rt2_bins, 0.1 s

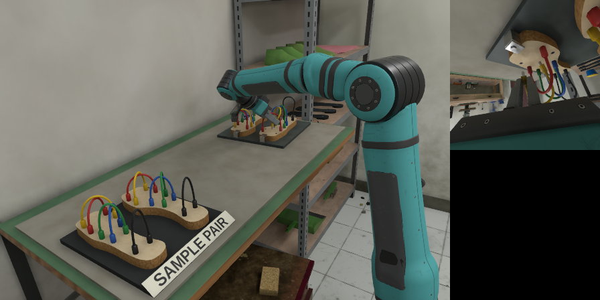R 605 -374 91, -40 -60 -69, 83 -56 0, 10. Camera 47 670 490, 56 -73 -39, -81 -58 -6

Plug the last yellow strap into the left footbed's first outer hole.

0 128 128 125 128 128 128 255
